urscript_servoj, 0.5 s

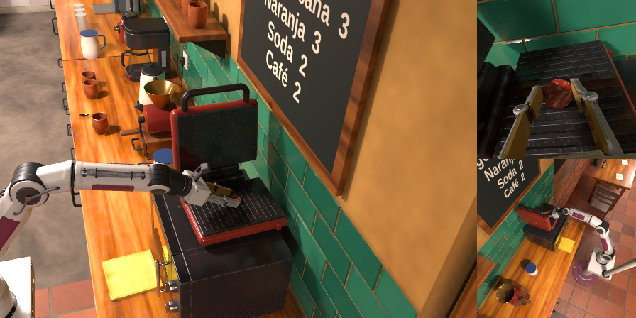R joints 8 28 70 -151 -28 -35, 801 -49 352, 84 11 -53, 14 -99 1, 49. Camera 375 -1159 1395, 30 74 -60, 94 -32 7
servoj([0.1455, 0.4806, 1.2284, -2.6307, -0.4952, -0.6165])
rq_move(168)

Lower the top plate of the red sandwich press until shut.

servoj([0.1450, 0.4805, 1.2349, -2.6266, -0.4882, -0.6213])
rq_move(138)
